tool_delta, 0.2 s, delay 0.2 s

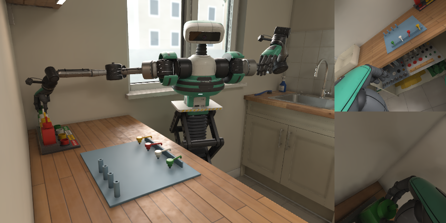R -662 305 1158, -2 100 0, -83 -2 56, 34, tips 15 22 124, 24 72 126, 6 71 125, -10 43 56, -22 42 51. L 491 101 1144, 0 100 0, 75 0 66, 96, tips 15 12 123, 21 -106 124, 4 -106 125, -13 -107 122, -28 -104 102. Base. Camera 438, 0 26 97, 100 0 0

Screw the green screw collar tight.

R500501498502500410507t500497500i500505500m500503500r500499501l501499501 B500500500
